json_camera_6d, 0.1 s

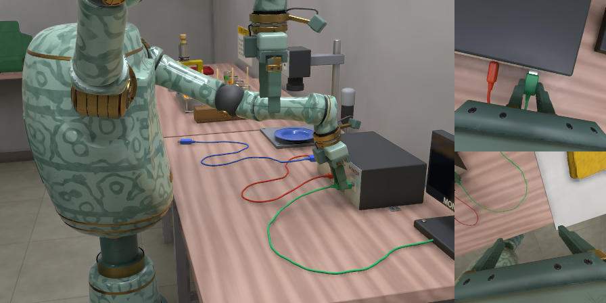R 77 -97 976, 2 95 32, 7 32 -95, 110. L 296 81 1387, 32 88 36, 20 31 -93, 24. Base. Camera 591, -2 -95 -32
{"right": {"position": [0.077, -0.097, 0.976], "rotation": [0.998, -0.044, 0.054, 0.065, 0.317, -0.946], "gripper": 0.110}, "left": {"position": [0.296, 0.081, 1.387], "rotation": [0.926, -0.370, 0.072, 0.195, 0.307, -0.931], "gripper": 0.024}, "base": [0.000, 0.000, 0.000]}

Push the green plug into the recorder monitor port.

{"right": {"position": [0.077, -0.097, 0.976], "rotation": [0.998, -0.044, 0.054, 0.065, 0.317, -0.946], "gripper": 0.110}, "left": {"position": [0.306, 0.079, 1.389], "rotation": [0.921, -0.384, 0.065, 0.196, 0.311, -0.930], "gripper": 0.000}, "base": [0.000, 0.000, 0.000]}
